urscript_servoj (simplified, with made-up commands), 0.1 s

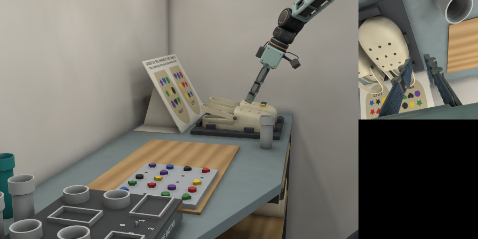R joints 43 6 -1 116 26 42 -60, 435 -267 156, 43 -1 -90, 1 100 -1, 30. Torso joints 234. Base. Camera 258 1241 401, 27 -94 -21, -96 -28 0
servoj([0.7425, 0.1055, -0.0102, 2.0198, 0.4557, 0.7251, -1.0476])
rq_move(200)
set_torso([0.234])
set_base([0.000, 0.000, 0.0000])

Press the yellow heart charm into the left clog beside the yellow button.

servoj([0.6570, 0.0367, 0.0317, 2.0945, 0.3891, 0.6880, -0.8818])
